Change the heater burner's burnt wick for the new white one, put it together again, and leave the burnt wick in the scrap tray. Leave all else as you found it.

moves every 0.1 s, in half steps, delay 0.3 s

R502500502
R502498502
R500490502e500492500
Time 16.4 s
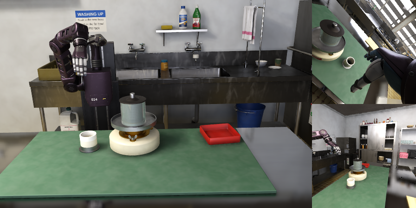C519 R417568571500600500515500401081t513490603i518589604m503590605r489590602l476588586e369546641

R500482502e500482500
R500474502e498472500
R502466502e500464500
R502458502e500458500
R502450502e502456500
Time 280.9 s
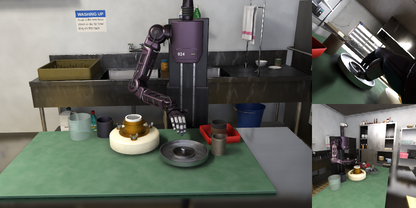C519 R526632538512575435514434426020t513523605i517555606m504556605r490556602l476558592e473605633

R504548497t500509498i500495499m500497499
R502544500t500503500i500497500m500497500e524510510
R502528502t501510497i500494498m500497499e515506505
Rt500498500i500501500m500501500e506502501
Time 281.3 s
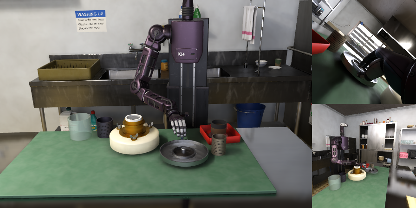C519 R527637538512575435514434426018t513524605i517555606m504555605r490554602l476556592e475606634

Ri500501500m500499500
Rt499499502m500496501r500494500l501495500
Rm500496500
Ri500501500m500495500r500494500l500495500
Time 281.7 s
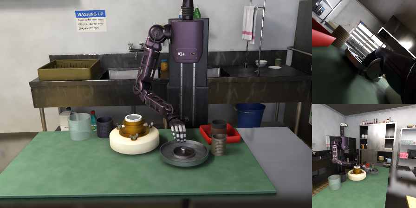C519 R527642538512575435514434426009t513530603i517551605m504553605r490553602l476554592e479608636

Rt500506500m500495500r500494500l500495500
Rt500506499m500495500r500496499l500495500
Rt500506500m500495500r500499499l500495500
Rt501508497i500496499m500498499r500498499l500499500
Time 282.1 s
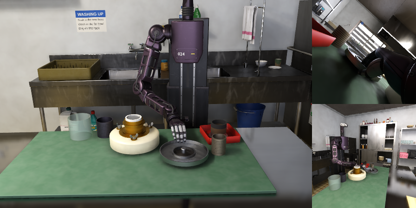C519 R527642538512575435514434426008t512530605i517553605m504548605r489547603l477549592e479608635

Rt503523488i500488496m500495496r501496498
Rt505535477i499481492m501491493r501494497
Rt505534476i499482491m501488492r501492496l501498499
Rt504529480i499481491m501486492l501496499
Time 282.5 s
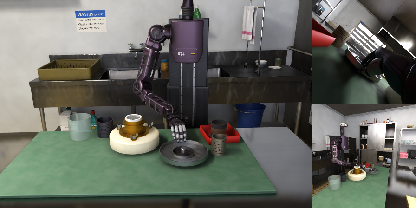C519 R527642538512575435514434426002t513534605i517551605m503546606r489546603l477546592e479608635

Rt503527481
Rr501497499
Rt500528481i497480490m501490494r501499500l499499499
hold
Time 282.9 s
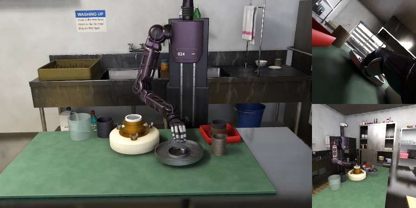C519 R527642538512575435514434426000t516541602i519550604m504545604r489541600l478545592e479608635

Rt498527481m503491495
Rt498526482i499479490l500501501
hold
R502494500t496526483
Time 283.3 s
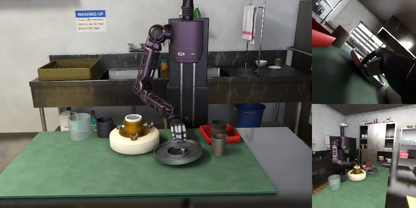C519 R527642538512575435514434426000t517542601i517550604m501543603r490540601l477543591e479608635

R502482500
R502466500
R502452500
R500446502498500500500t495526483m500491496l500501500
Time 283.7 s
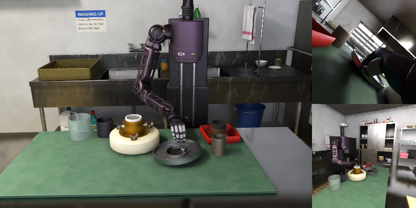C519 R527641538512575435514434426000t518541602i516549604m504543603r490540600l477544592e478608635

R502442502t494525483i501478489m500492496
R502454502
R502476500
Rt492525483l500499499
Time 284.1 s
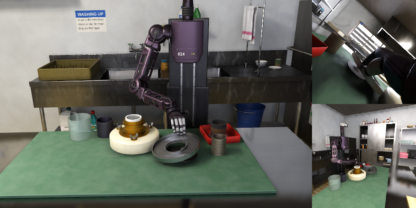C519 R526632538512575435513434426000t518541602i515551605m505542603r490540600l477545592e474606634

hold
hold
R502474502e486492491
R502448502e476484482
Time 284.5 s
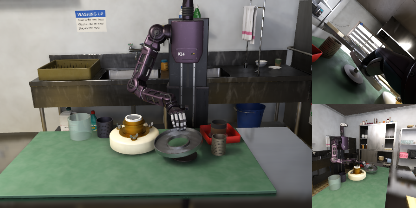C519 R527628538512575435514434426000t518541602i517551605m505543604r490540600l478545591e471604632

R502424502e471476475
R500412502498500500500i499477488r500498499e472474471
R493404505e468470472
R480410512500502502500e463468479
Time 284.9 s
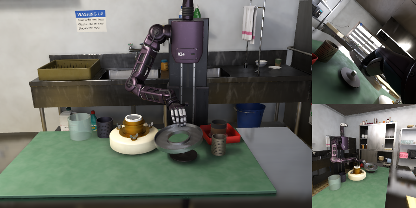C519 R526621538512575435513434426000t518541602i517551605m505543604r490540601l477544591e469603630

R454426527505506505500e451464497
R430448540507510507500e438462518
R414468549507512507500e430458538
R406480553509514506500e428452551
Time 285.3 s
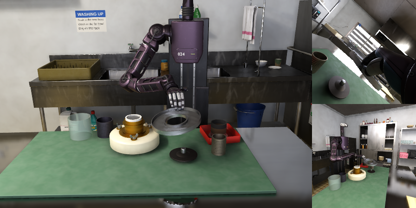C519 R523602540511576436513435426000t518541602i517551605m505543604r490540600l477544591e462596625

R403486556512514508500e429442556
R403488556510514508500e431434562
R404490553510514508500e435424562
R410492550510514508500
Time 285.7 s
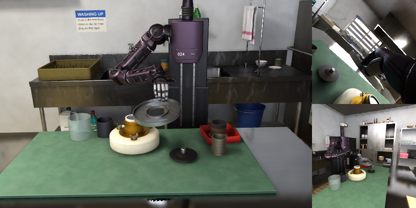C519 R505596550503581441509441420000t518541602i517551605m505543604r490540600l477544591e448588631

R435510535507510507500
R467530519503506504500
R489526506
Ri499477487m499492496r501497498
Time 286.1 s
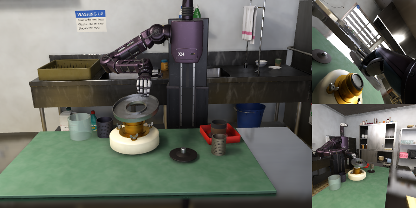C519 R485595561493585447504448415000t518541602i517551605m505543604r490540600l477544591e434573644

R502500500
hold
hold
R508504498500506502500i499477488r500496497
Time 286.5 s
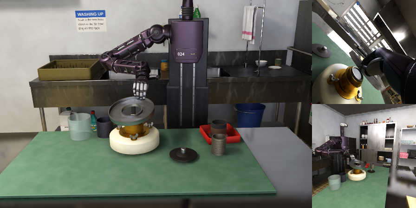C519 R483599562492585448503448414000t517541602i517551605m504543604r490540600l477544591e433570648

R511508496501512504500
R515508495501514504500
R516510497501512504500
R510516498500508502500
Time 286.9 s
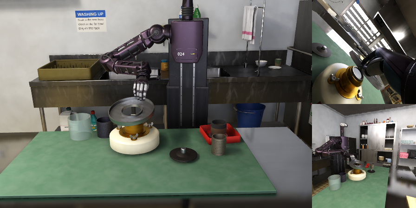C519 R483600562490586449501449414000t517542601i517551604m503543604r491540600l477544591e434572648

R504522501
R502524502
R502524502
R505516505
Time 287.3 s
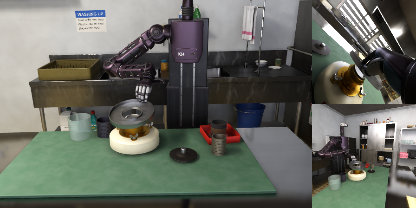C519 R485603561485586451495450413000t517542601i517551604m503543604r490540600l477544591e438579645

R510506508
R510500510
R510500510496500501500
R508508509490502502500
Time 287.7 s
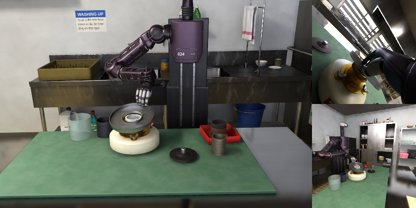C519 R485608562485586451495450413000t517542601i517551604m503543604r490540600l477544591e439581646

R505516507484502503500
R503522507480502502500
R504524509480500502500
R502522508485498499500
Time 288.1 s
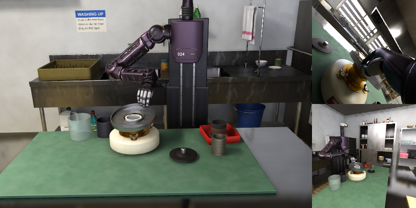C519 R487609563485584448495447416000t517542601i517551604m503543604r490540600l477544591e441583648

R497518507491494494500
R495516507493494493500t493525483r501495497
R495516507493494493500
R495516505492494491500
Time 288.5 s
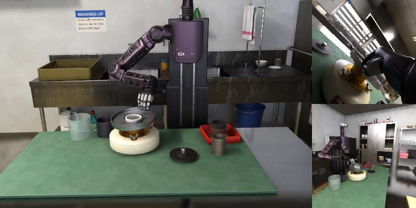C519 R487614565486578439495437422000t517542602i517551604m503543604r490540600l477544591e443586653

R495516505495492493500e489486508
hold
R500504500498498498500
hold
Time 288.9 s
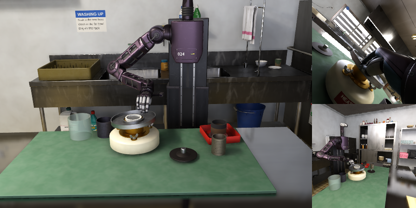C519 R486617566493575434495434425000t517541602i517550604m502544604r491540600l477544591e442584657

hold
R502500500
R502500500502500498500t496514493i500489496m501495498r500498499
Rt501500500i500499500m500499500r500499500
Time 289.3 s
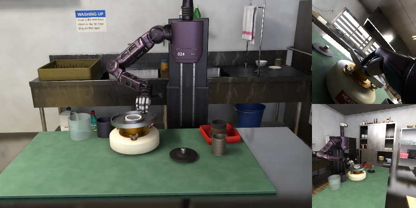C519 R485618566495574433496433426000t517541602i517550604m502544604r491540599l477544591e441583657

Rt500498500i500502500m500502500r500502500l500502500
Rt499496500i500504500m500504500r500504500l500505500
Rt497489501i500508500m500510500r499513502l499511500
Rt496484502i500509500m500510501r500512501l498511501
Rt496485502i500506500m501507501r500510501l500508501
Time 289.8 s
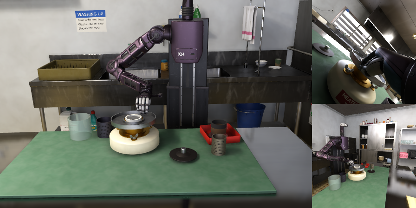C519 R485618566496575434495433425000t518539602i517552605m502544604r490541600l477545591e440583657

Rt497492501i500499500r500505501
Ri500495500
Rt499500500
hold
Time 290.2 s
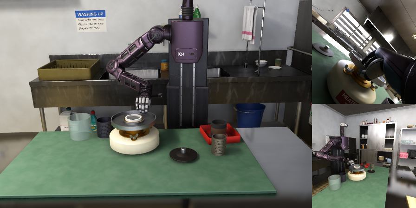C519 R485618566496575434495433426020t514526604i517561605m502555605r490553601l476556592e440583657

hold
R506478497
R511456494502500502500t500493500i500507500m500507500r500507500l500507500
R533446479509496502500t500481500i500519500m500519500r500517500l499518500
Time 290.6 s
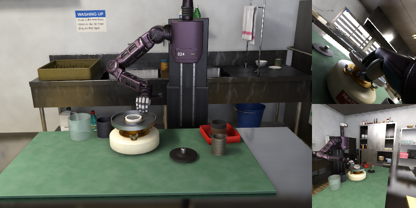C519 R485618566496575433495433426020t513523604i517556605m503555605r490556602l477557592e440583657

R556452465517492503500t500475500i500525500m500525500r500526500l499522498
R578474452521488502500t500480500r500520500l500516497
R589496446523486504500i500510500m500511500l500509497e543534406
R595508445525484505500e552532398
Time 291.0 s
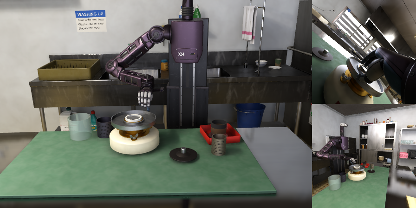C519 R490610563496577436497436423042t513512605i517567605m503567606r490566603l477570593e440582654

R595510445525484505500e560524399
R595512445525484503500e566518400
R595512443525484503500e571508403
R595512443525484503500e573500406
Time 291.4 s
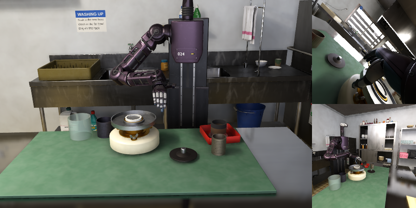C519 R508609553499587450507451413073t512497604i517582605m503582606r490582603l477581589e448589635

R595510445525484503500e579492411
R595512445525486503500e582486417
R595512445525486503500e587478422
R593512445523486504500e588472428
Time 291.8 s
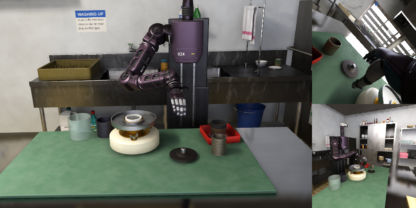C519 R527612541502594467518467407073t512497604i517582605m503582606r490582603l477581589e463591615

R593512445523486504500
R593512445523486504500
R590516448523486502500
R564524463516490501500e577460465
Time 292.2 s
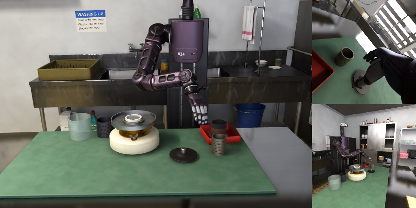C519 R547615530501599485529485405073t512497604i517582605m503582606r490582603l477581589e481587598

R537530479508496500500e545470479
R513522491
R502508498500500500500
hold
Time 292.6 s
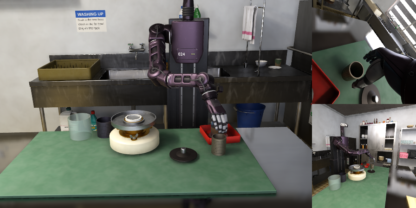C519 R563620521500600500537500407073t512497604i517582605m503582606r490582603l477581589e501578587

hold
hold
hold
hold
R498500502
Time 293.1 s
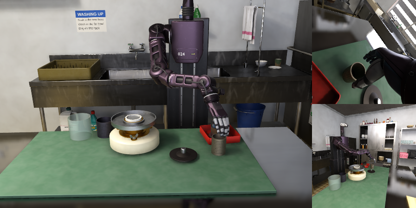C519 R563622520500600501538501407073t512497604i517582605m503582606r490582603l477581589e504576586

hold
R500500502
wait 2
R502520500e502498498
R501540496e506496497
R499548496e508496498
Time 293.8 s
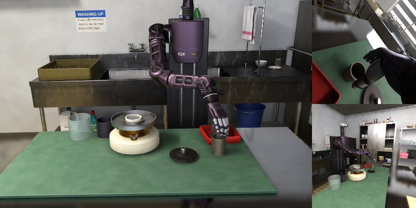C519 R563622520500600501538501407073t512497604i517582605m503582606r490582603l477581589e504577586

R500542498e508496498
R502526502e506496499
hold
R500500502
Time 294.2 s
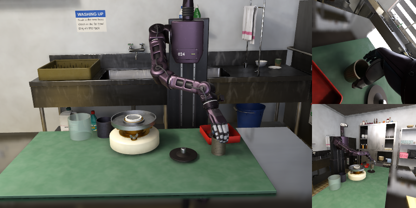C519 R563630519500600501538501407073t512497604i517582605m503582606r490582603l477581589e505576586

Rt500505500i500495500m500496500r500496500l500495502
hold
Rt500505500m500496500l500495502
Rt500505500i500495500m500496500r500496500l500495501
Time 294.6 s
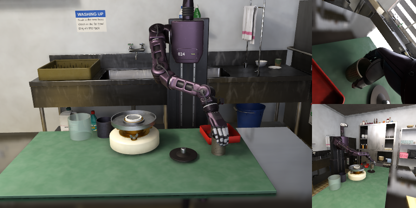C519 R563632519500600501538501407073t512497604i517582605m503582606r490582603l477581589e505576586

Rt500505500i500495500m500495500r500496500l500495500
Rt500505500i500495500r500496500
Rt500505500i500495500m500495500r500496500l500497500
Rt500499500i500501500m500495500r500496500l500495500
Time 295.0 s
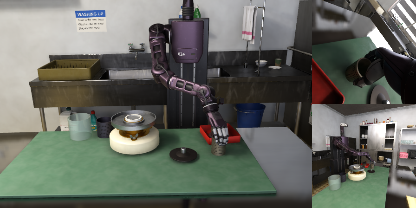C519 R563632519500600501538501407060t513503604i517575605m503577606r490577603l477573592e505576586

Rt500501500i500499500m500500499r500494500l500499500
Rt500509500i500496500m500499499l500501500
Rt501518499i500492500m500498499
Rt501520498i500490500m500496500
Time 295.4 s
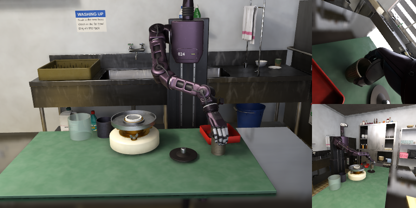C519 R563632519500600501538501407056t513504604i517573605m503573606r490572603l477568592e505576586

Rm500495500
Rt501518498i500488499m500493499r500497499l500499500
hold
hold
R502476502e491488494
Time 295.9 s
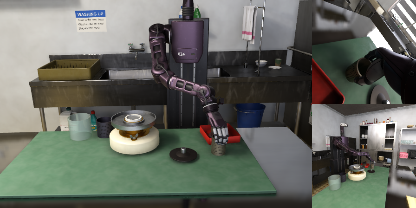C519 R563632519500600501538501407053t513508604i518573605m503574605r490569603l477570592e505576586

R502450502e479470484
R500428502e470448473
R498418502e470442473
R489414506
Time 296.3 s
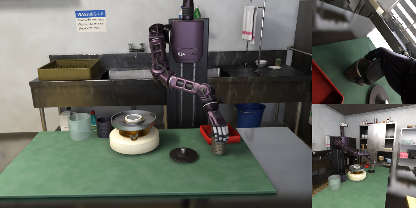C519 R563629519500600501537501407053t513507605i518572605m503573605r490568602l477569592e505575585

R473418509500502500500
R448432516500506500500
R423448523500508500500
R405464527500508500500t499519498m501494500r500498500
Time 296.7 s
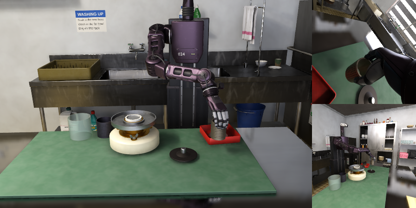C519 R562613520500600500537500407053t513507605i518572605m503573605r490568602l477569592e498565580

R399478528502508500500e405490525
R400484530502508500500e406488530
R400484530500508500500
R398484530500510500500
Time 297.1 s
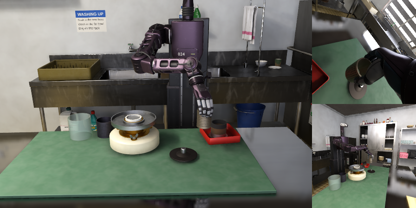C519 R545603524500600500532500405053t513507605i518572605m503573605r490568602l477569592e482561582

R398484530502510502500
R398484530502510502500t502519498i499489500
R398484530500508502500
R400484530500508500500e428478561
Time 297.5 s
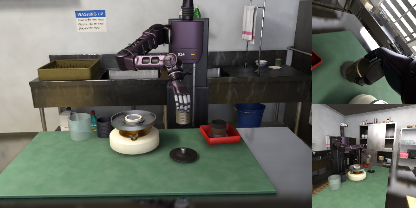C519 R524600530501600500526500403053t512507605i518572605m504573605r489568602l477569592e463559589

R400484530500510500500e433474564
R400484530502510500500
R402484529502508500500
R399482528500508502500
